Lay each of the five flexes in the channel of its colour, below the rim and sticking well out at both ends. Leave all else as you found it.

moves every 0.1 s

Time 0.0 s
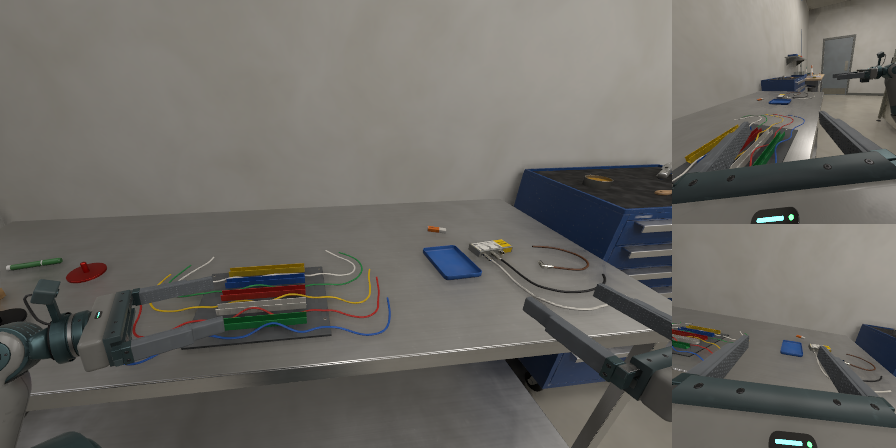C526 R589576344476507597597501524128e595647243 L448586354588507546547490412128e387644266

R500499499500500500460 L500499499500500500460
R496500502499499500460 L499499501500500501460
R488501508498498499460 L496500506499500503460
R477503518497496499460 L492501513498501505460
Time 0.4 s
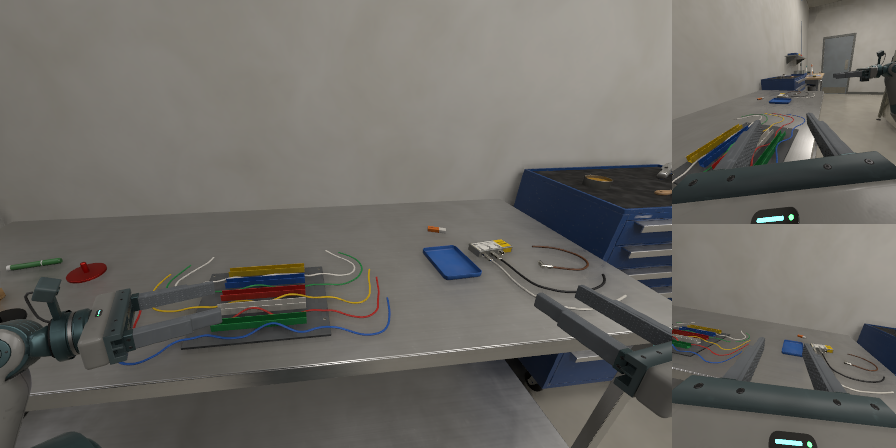C526 R587576346475508596597501525056e595646244 L447586355588508546547491412067e386644267

R464504528495493498460 L487502520497501507460
R454506536494491498474 L484503526497501509466
R448506541493490498500e484484538 L481503530496501511500
R445508543493490497500e481483539 L481503531496501512500
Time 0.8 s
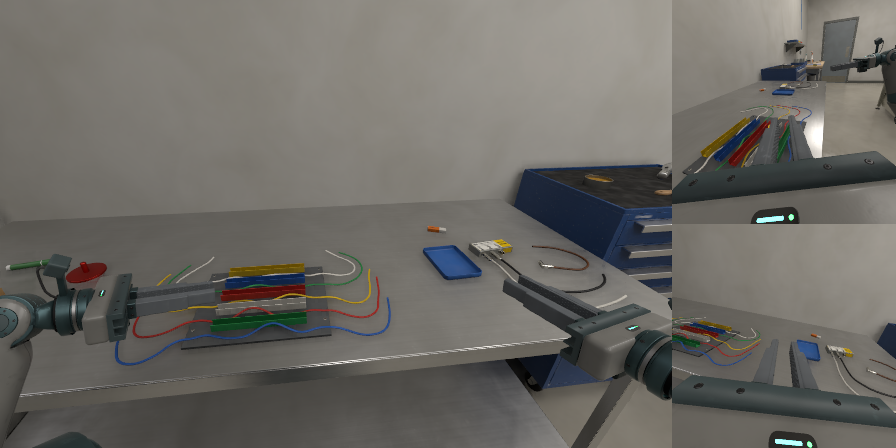C526 R573578357466515593594501534022e592643252 L442587363588518544546492412018e379637274

R443507543493489497500e480480540 L480503532496501512500
R442507544493489496500e481478539 L480504532496501512500
R442507544493489496500e481476539 L480503532496500512500
R443507544493489496500e480474539 L480503532496500512500
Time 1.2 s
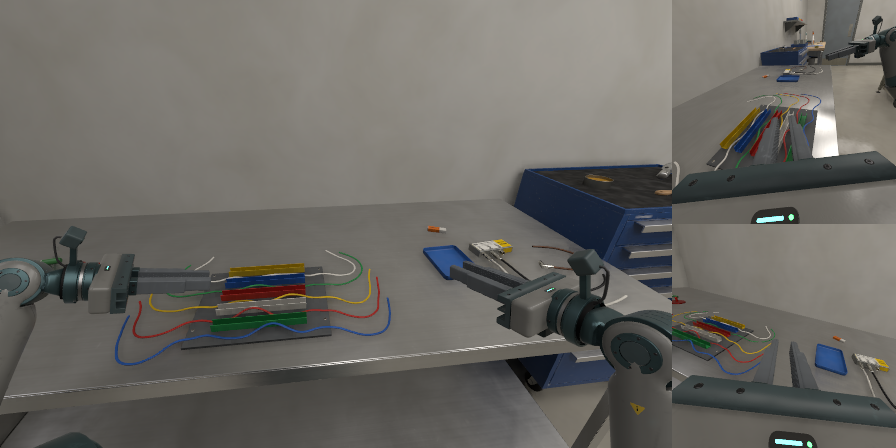C526 R556581372456524587589500545022e586636264 L436589374585531542546494411018e371627283

R443508543493489496500 L480503532496500512500
R443508543493490496500 L480505532496501512500
R443509543493490496500e493465534 L480505532496501512500
R443510543493490495500e497462533 L480506532496500512500
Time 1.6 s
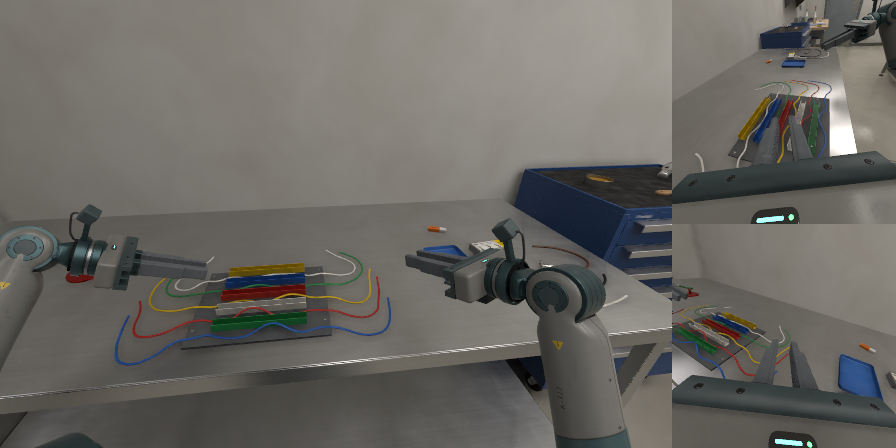C526 R538584386448532579584501555022e580628276 L430591384581544539545495411018e366616292

R445512542494490495500e503458532 L480507531496500512500
R446515541494490495500e498457531 L481509531496500512500
R448517540494490495500e496455531 L481511530496500512500
R449520539494490495500e489455530 L482514529497500512500
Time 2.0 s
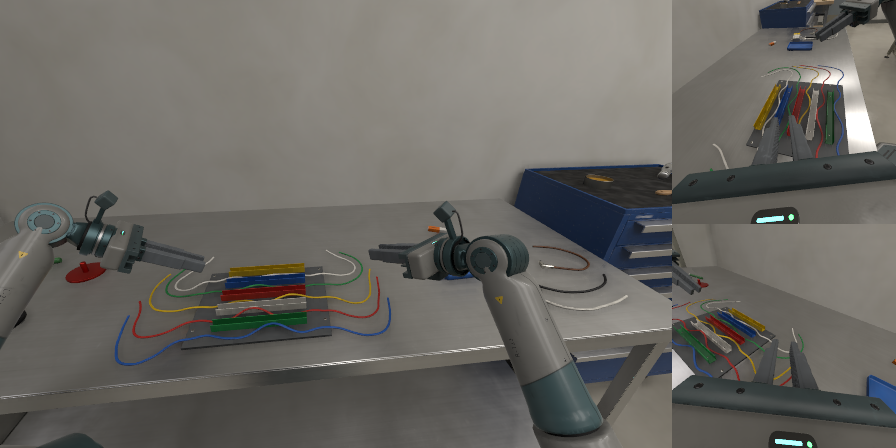C526 R520589399441541570577500564022e581614286 L424594394575555536545497411018e362606300

R450522538495491495500e489451530 L482516528497500511500
R452526537495491496500e486450528 L482519527497500511500
R455529536496492496500e481449527 L483521526497500510500
R461532532496493496500e473455524 L485523523497500509500
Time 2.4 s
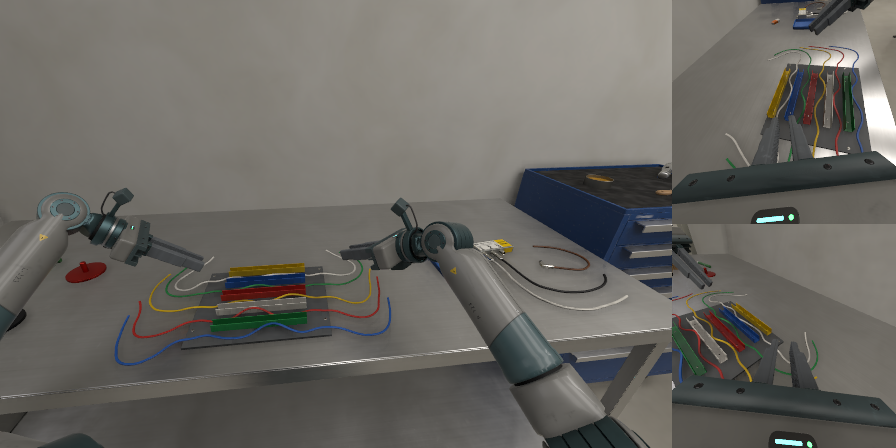C526 R505598411437547561570501572022e577599295 L419600403569565533545499411018e361598306

R466532528497494496500e469460520 L487524520498500508500
R475528521498496497500e471469516 L490522515498499506500
R482523515499497498500 L493518510499499505500
R490515509 L496511506
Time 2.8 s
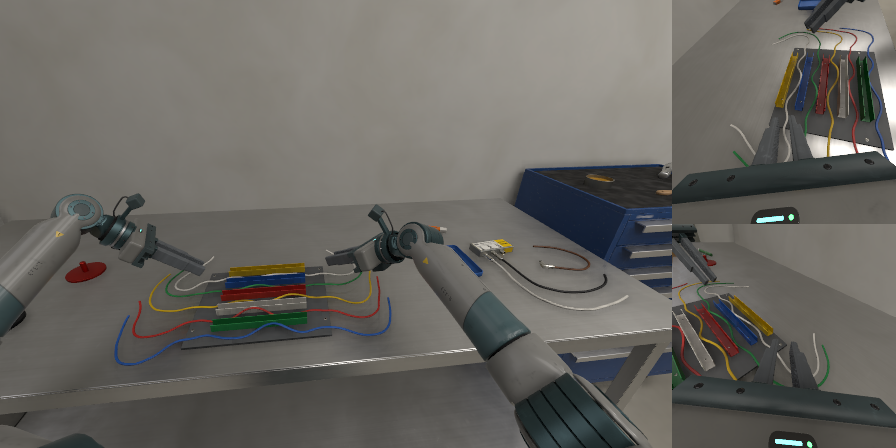C526 R497607418435551557566500575022e568589300 L416608408564570532545499411018e361594308

L498505502500500502500
hold
hold
L500499499
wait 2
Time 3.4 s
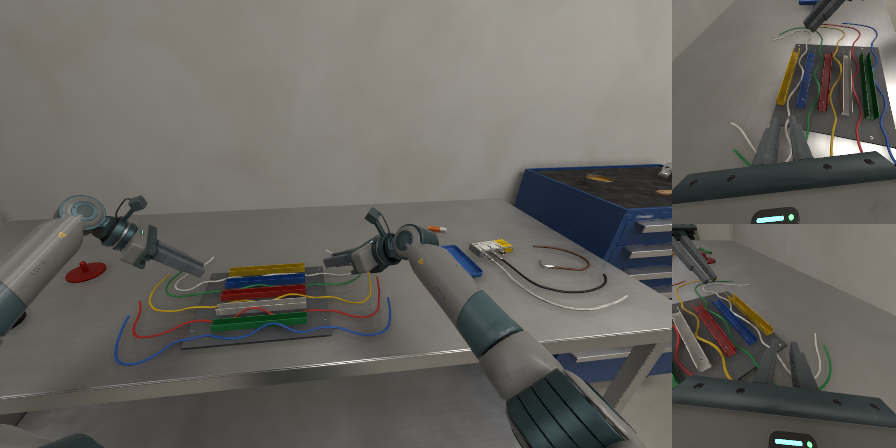C526 R496608419435551556566500575022e566588301 L415609409563570532545500411018e361594309

hold
L501498498
R500497497 L501497497
hold
R501497497 L501497498
hold
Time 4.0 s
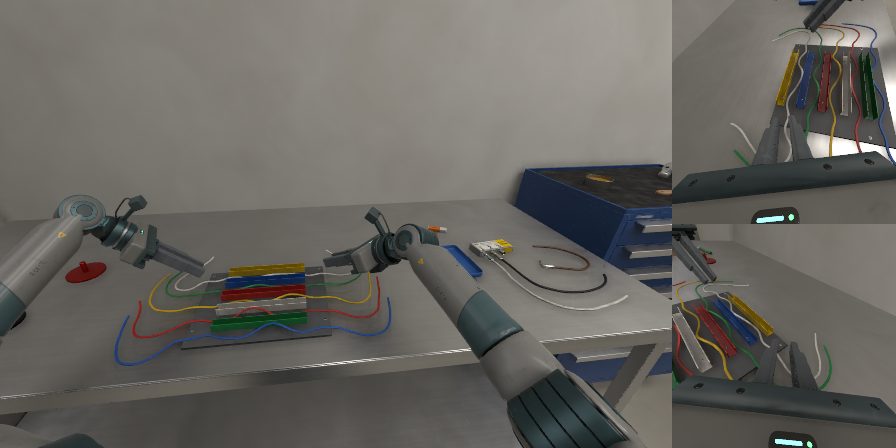C526 R496608419435551557566500575022e566588300 L415608408563571532545500411018e361594309

hold
hold
R500506499 L500506499
R500513500 L500513499
R500519500 L500519499
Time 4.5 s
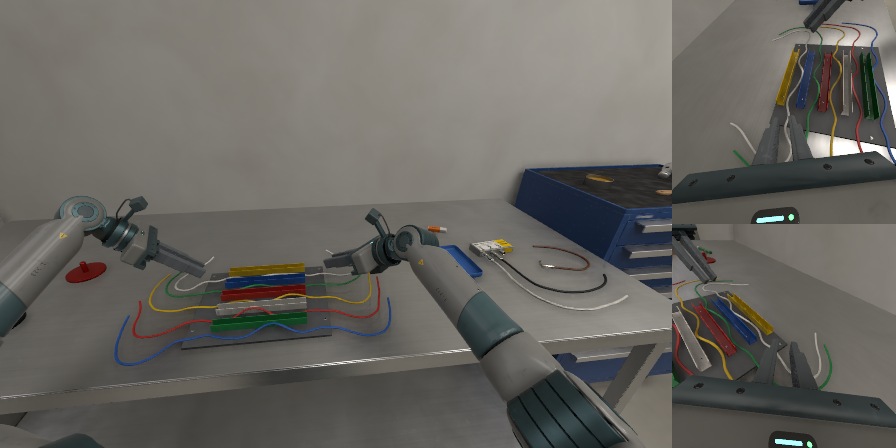C526 R496610419435551556566500575022e566589300 L415610409563570532545500411018e361594309

R500520500 L500520499
R500518499 L500518499
R501516498 L501515499
R501511498
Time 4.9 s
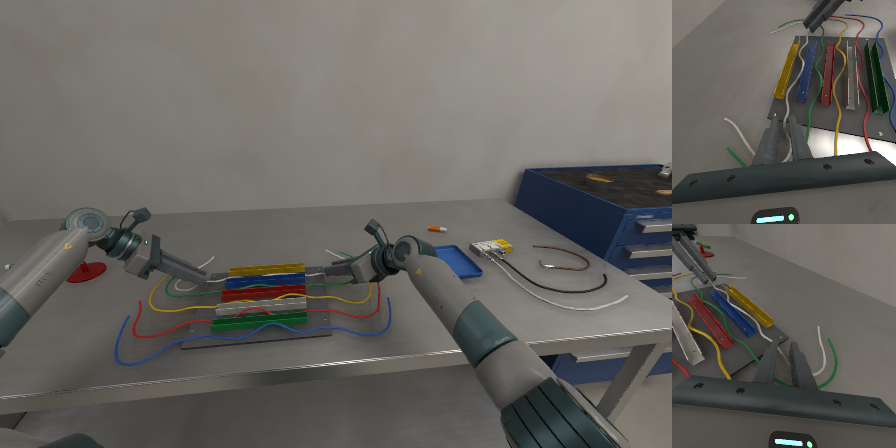C526 R496616419435551556566500575022e564591300 L415616409563570532545500411018e362597307

L501504498
hold
R500499498500500500478 L500499498500500500482
hold
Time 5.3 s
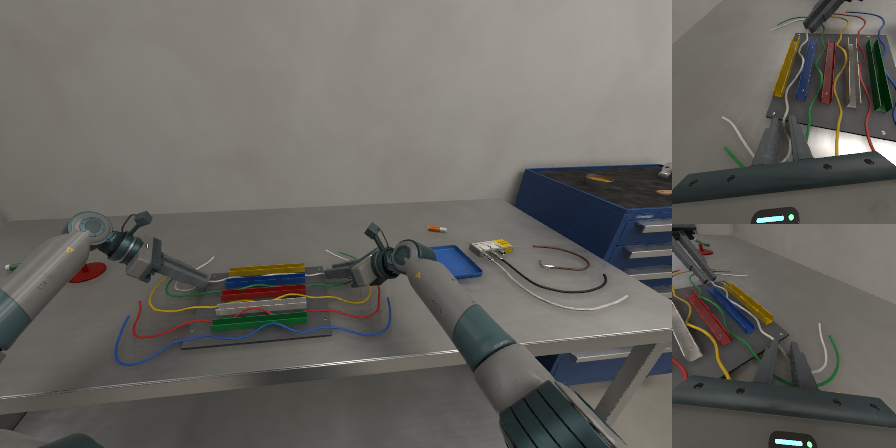C526 R496617419435551557566500575022e564592300 L415618409563570532545500411016e362597307

hold
hold
R500497498 L500497499
R502491498 L499492499
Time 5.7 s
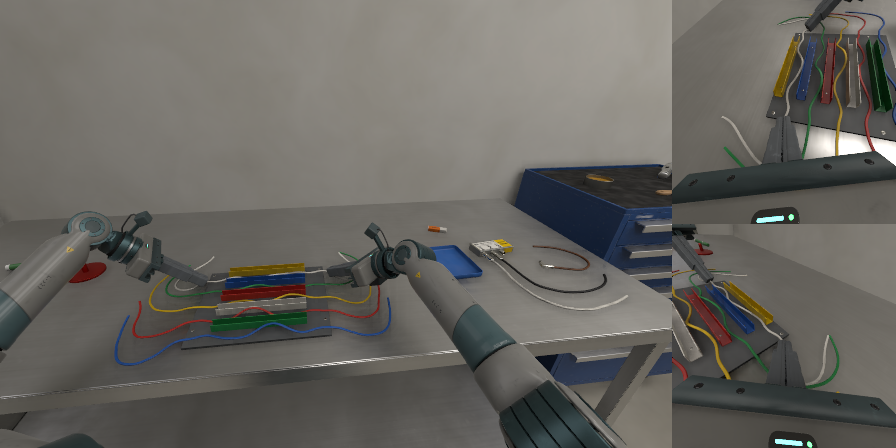C526 R496617419435551557566500575000e564592300 L415618409563570532545500411000e362597307

R504484498 L497484498
R507477499 L494478498
R508474499 L492474497
R509475499 L492476498
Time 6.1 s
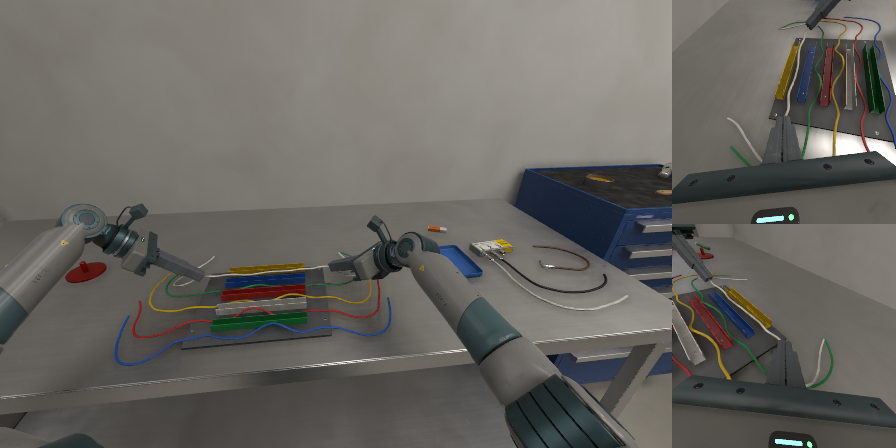C526 R497612419435551556566500575000e566589300 L414612408563570532545500411000e361595308

R508478499 L492479498
R507484499 L494486498
hold
hold
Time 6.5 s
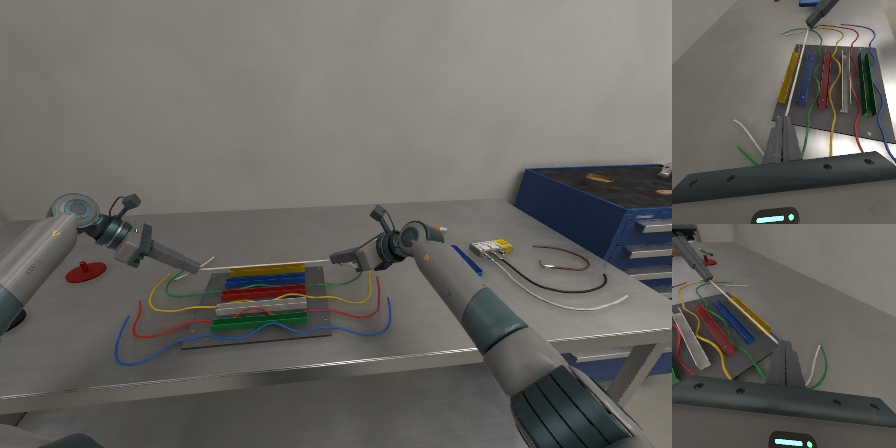C526 R498607419434551556565501576000e567586301 L413607408564570532545500411000e361594309

hold
hold
R508500491499500497500 L498498490500497501500
R509500481498499496500 L499499480500493502500
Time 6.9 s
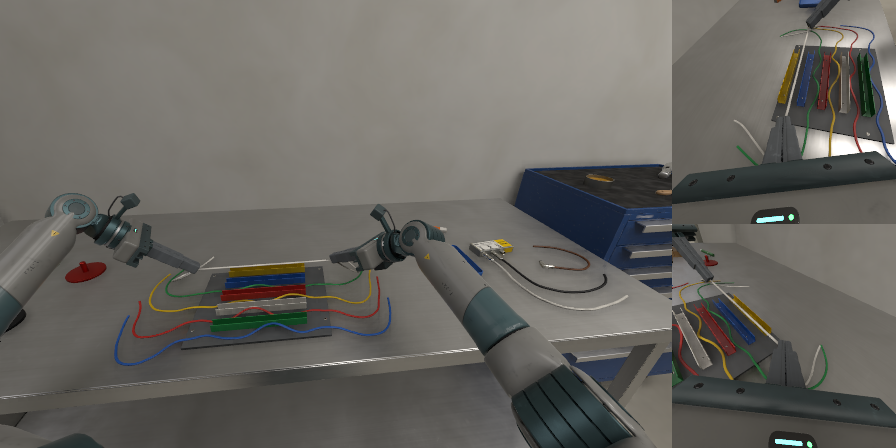C526 R498607418434552555565501576000e567586301 L413607407564570532546499411000e361594308

R511500467497497494500 L500499466500488502500
R512500455496495493500 L501499455499484503500
R513501447495494492500e536513488 L502499447499482503500
R514501444494493492500 L502499444498481503500
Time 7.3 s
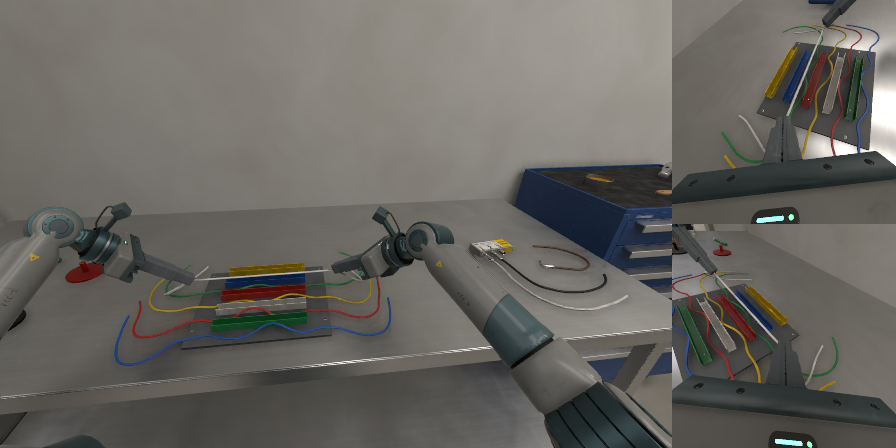C526 R499606405435558549560500580000e577590298 L414607395557571541559500419000e360602298

R513502447494494492500 L502501447498482502500e498522455
R512504454495494492500 L501502454498484502500
R509510466 L501508466499488502500
R507516478 L501514478499492502500
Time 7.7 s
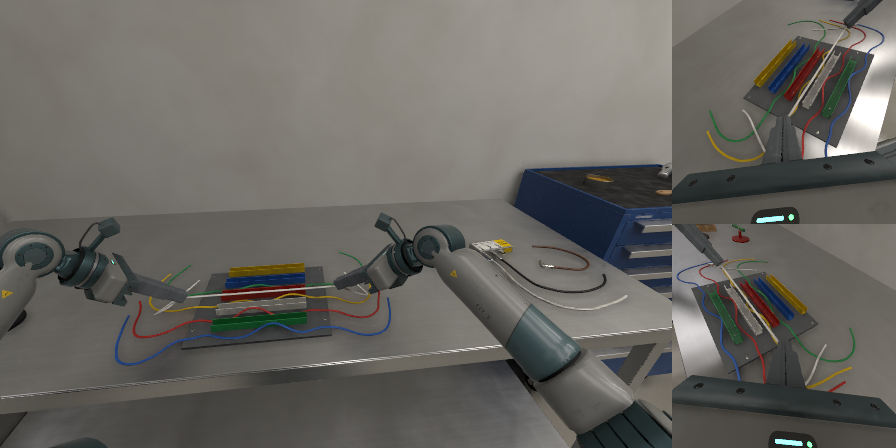C526 R501608392436564542555500583000e585593295 L416608382549572549571500430000e360609285

R505520488 L501519488
R503521495499500498500 L501521494
R502519498 L501519497
R500517498500500499514 L501517498500499501514
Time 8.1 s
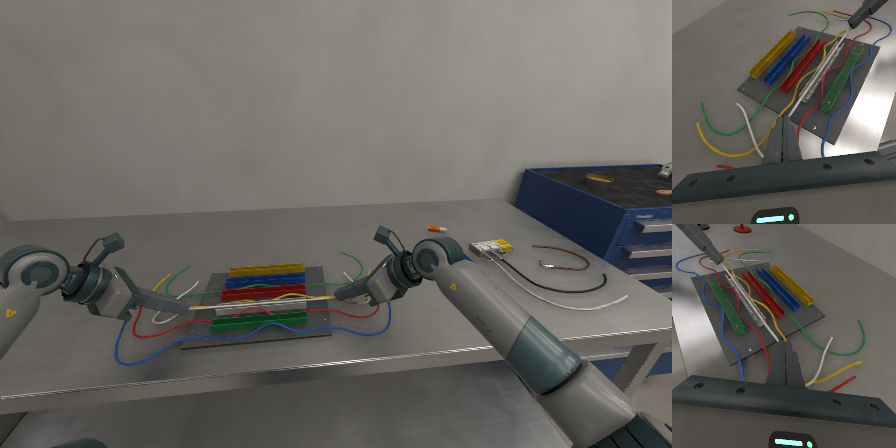C526 R501614390436565541555500584000e586596293 L416615380547573550573500431000e361613281

R500512498 L501511498
hold
L501502498500500500500
R500500499
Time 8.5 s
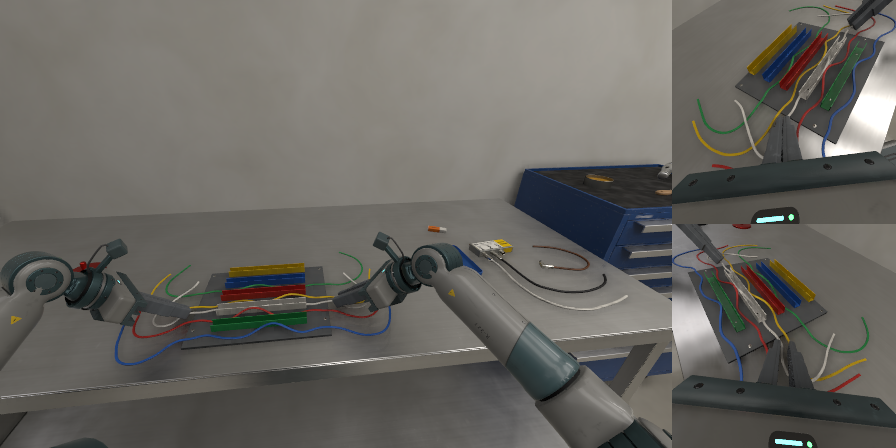C526 R501617390437565541555500584014e586598292 L416617380546573550573500432013e362614279

hold
hold
hold
R500489498 L500490499
R501480499500500500504 L500480499500501500504
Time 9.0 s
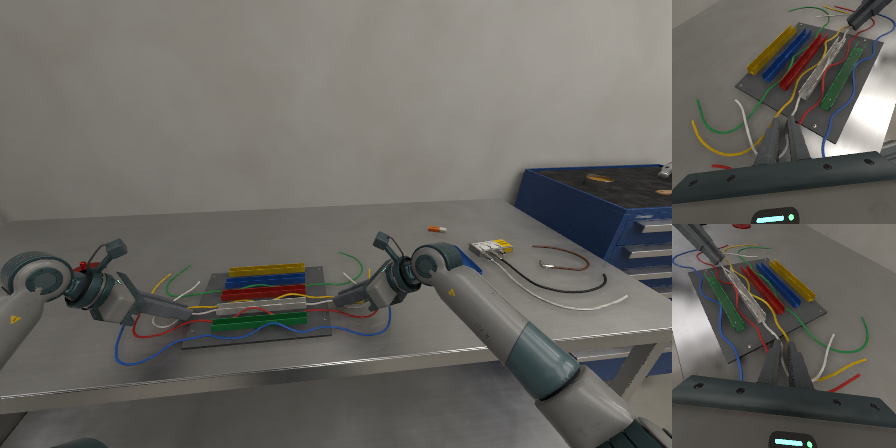C526 R501616390437565541555500584014e586598292 L416616380547573550573500432018e362614279

R501473500500498500500 L501473502500505500500
R502473501500496500500 L502472505500510500500
R503480502500494500500 L504479509500516500500
R505488504500492500500 L504488511500521500500
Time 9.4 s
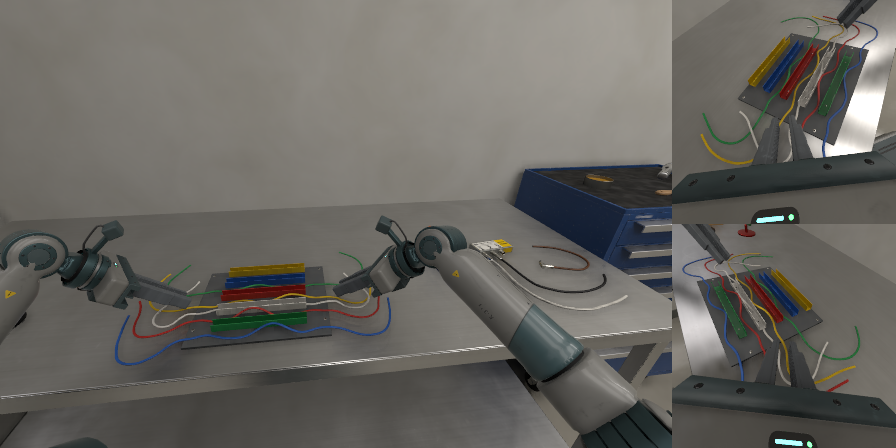C526 R502609391435565539551500586018e586592295 L417609382552573544565500424018e360609285

R506496504500491500500 L504495513501523499500
R505499504501491501500 L504499512501522499500
R503500502501493501500 L503500508501516499500
L502499504
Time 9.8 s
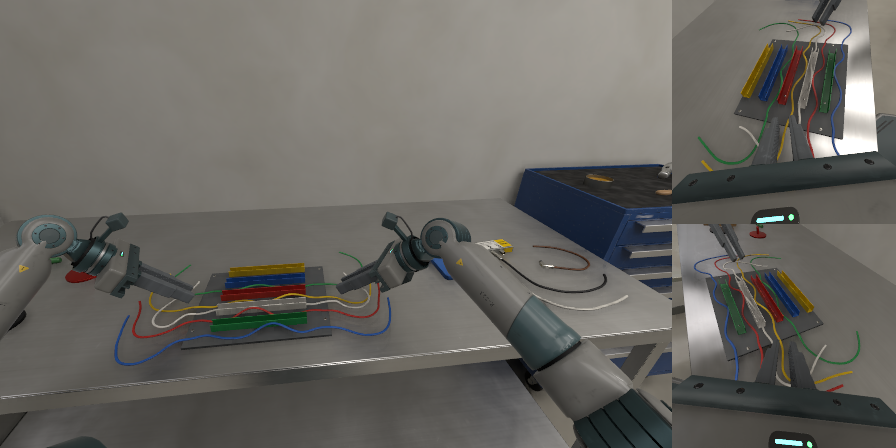C526 R503609392431565533543500590018e584590296 L418609385561572532547500412018e360605293

hold
R501498498500500500500
hold
hold
R492500500 L499500499
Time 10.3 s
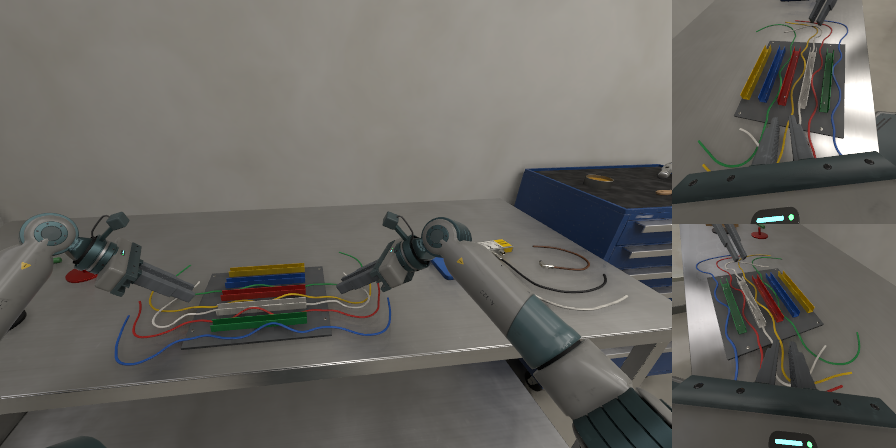C526 R503608392431565533543500590018e584589296 L418609386562572531545500411018e360604294

R484500501 L497500499
R474501502 L495501498
R469501502 L494501498
R466501502 L494501498
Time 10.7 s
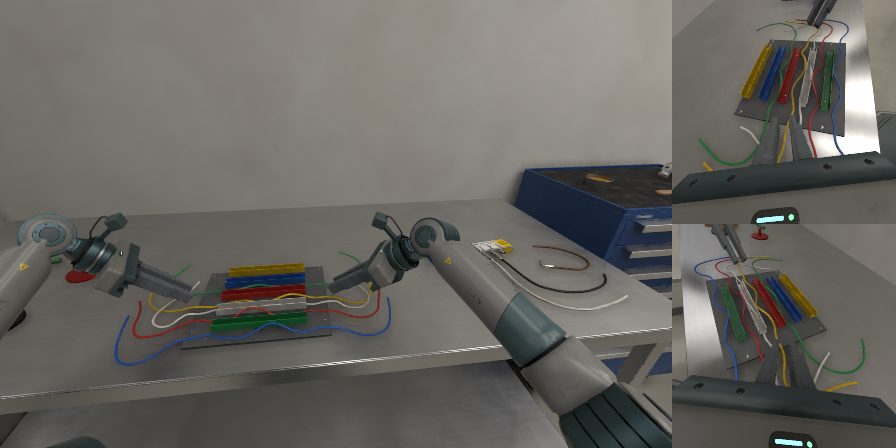C526 R497609393431565532543500590018e580589298 L417609386562572531545500411018e360605294

R467502502 L494502499
R473506502 L495507499
R480510501 L497512499
R489513500 L498515498
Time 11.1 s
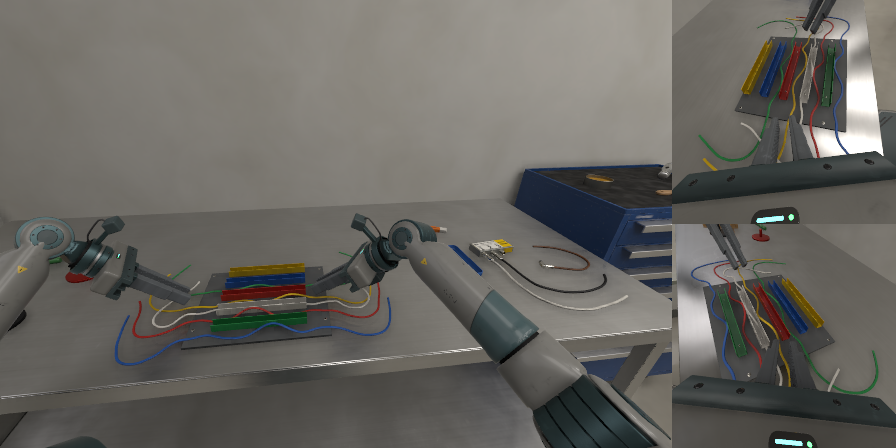C526 R488611394431565532543500590018e573588299 L415611386562572531545500411018e360605293

R495513499 L500516498
R499513499 L500515499
R500512499 L501514499
L500510499
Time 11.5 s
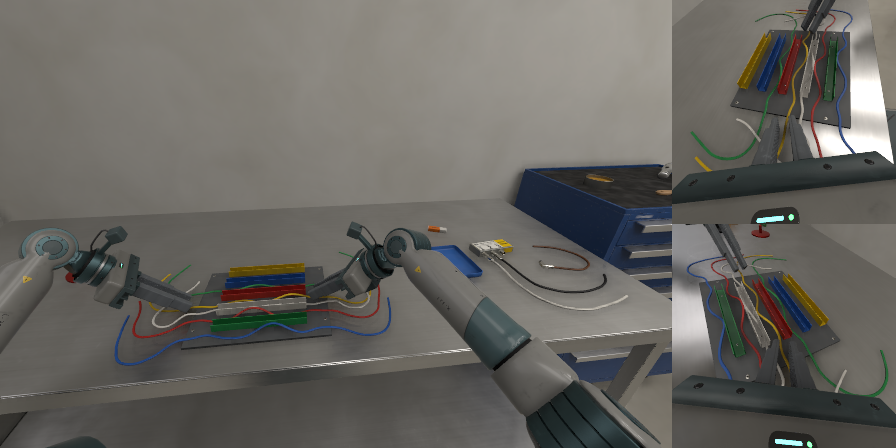C526 R487615394431565533543500590018e572591299 L415616386562572531545500411018e361608291

R500504498
R500501498
R500500498500500500482 L500499499500500501482
hold
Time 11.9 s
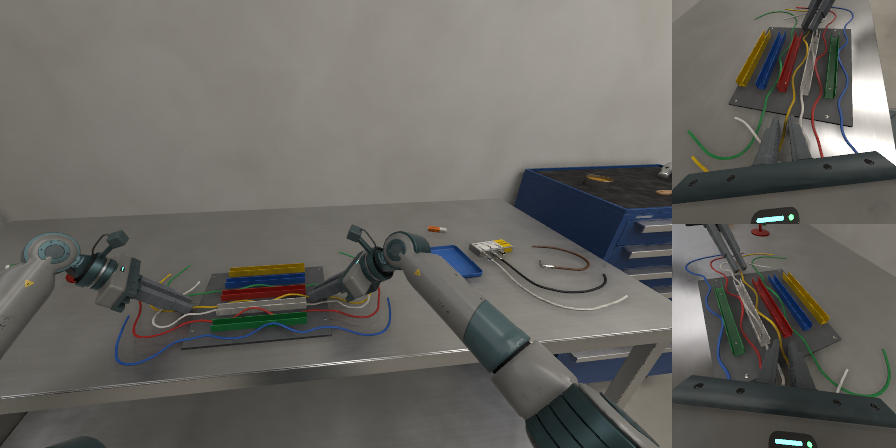C526 R487616395431565533543500590004e572592299 L415618386562572531545500411002e361609290

hold
hold
L500498499
R502494499 L499492499
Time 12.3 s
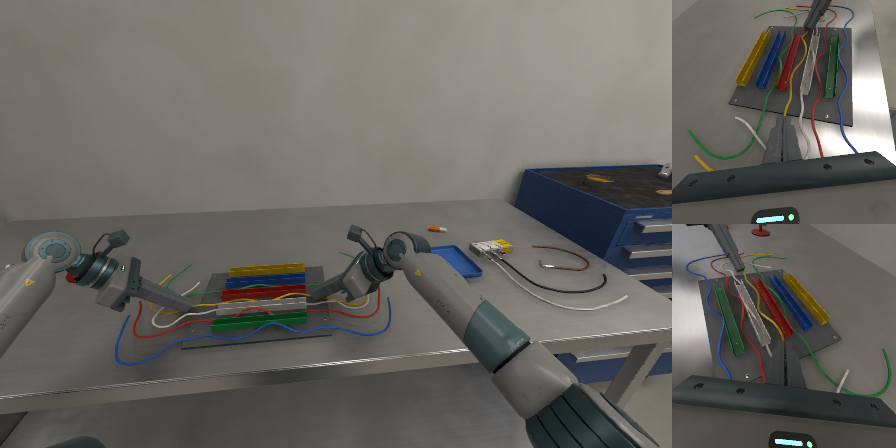C526 R487616394431565533543500590001e572592299 L415618386561573531545500411000e361608291

R504487500 L497485498
R507480500e499491503 L495477498
R508476499 L493474497
R509477499 L492474497
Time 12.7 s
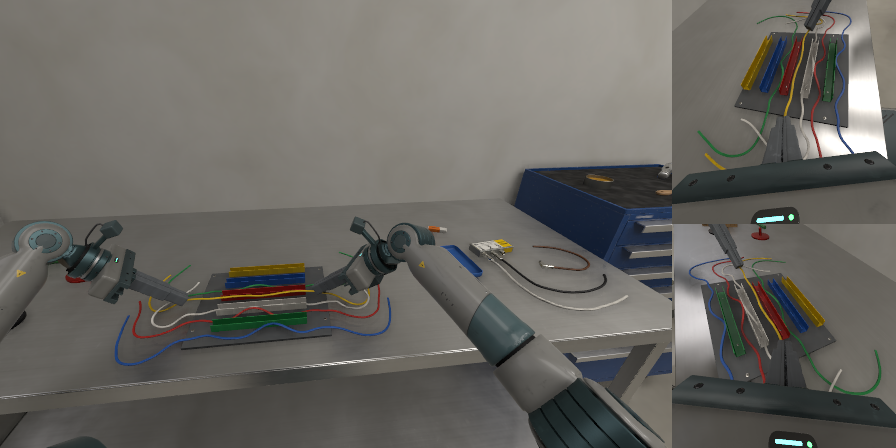C526 R488611395431565533543500590001e572590299 L414612385561573531545500411000e360606292

R508480499 L492478497
R507487500 L494485498
hold
hold
